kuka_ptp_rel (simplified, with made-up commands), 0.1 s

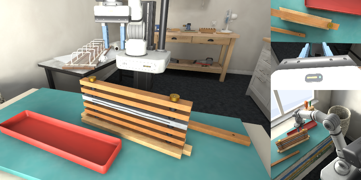R joints -12 24 90 0 65 2, 600 112 322, 0 0 -100, 18 -98 0, 46. Torso joints 546. Base. Camera 1100 370 429, -84 -30 -45, -34 94 1

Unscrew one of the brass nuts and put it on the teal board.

PTP_REL {A1 0.01, A2 0.07, A3 -0.07, A4 0.01, A5 0.02, A6 -0.01}
SET_base({forward 15.6, left 0.0, turn_left 0.00})
